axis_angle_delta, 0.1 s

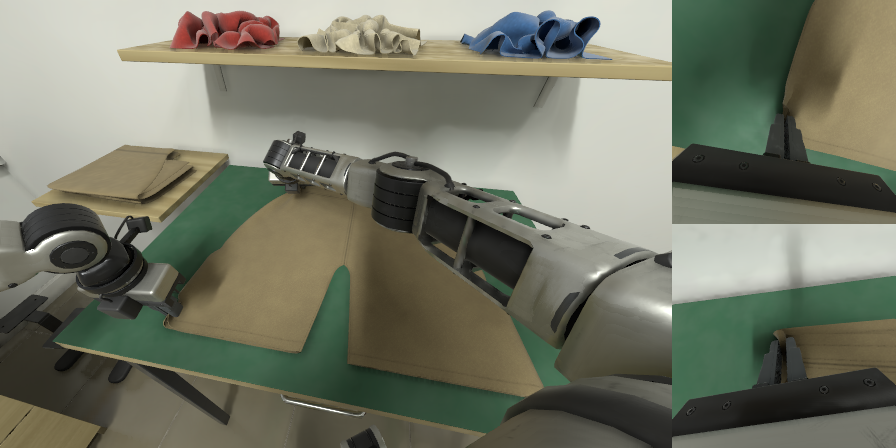R 725 -162 819, 61 -28 -74, -41 -91 1, 9. L 433 153 816, 12 -9 -99, -45 -89 3, 3. Base. Head -22 42. Camera 117 -31 1217, 69 -28 -67, -37 -93 0

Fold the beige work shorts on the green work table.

right position: -0.2 -0.4 -0.3; rotation: 0.03 0.91 -0.41 0.4; gripper: 0.8
left position: -0.2 -0.1 -0.3; rotation: -0.13 0.97 -0.21 0.5; gripper: 0.4
base: 0.0 0.0 0.0
